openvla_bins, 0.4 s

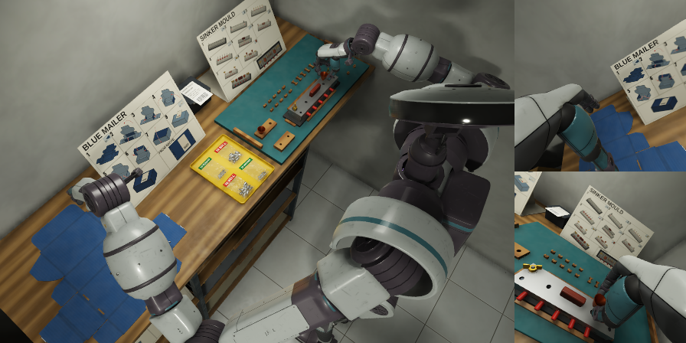R 271 -396 1699, -4 54 84, -79 -53 30, 11, tips 21 36 153, 24 78 155, 9 56 79. L -443 105 1195, -3 54 84, 86 45 -25, 119, tips 21 13 152, 30 -130 154, 6 -130 154. Base. Camera 1342, 3 -54 -84

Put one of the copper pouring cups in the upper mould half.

132 133 143 127 127 128 0 128 128 128 128 128 128 128 128 128 128 128 128 128 128 128 255 128 128 128 128 128 128 128 128 128 128 128 128
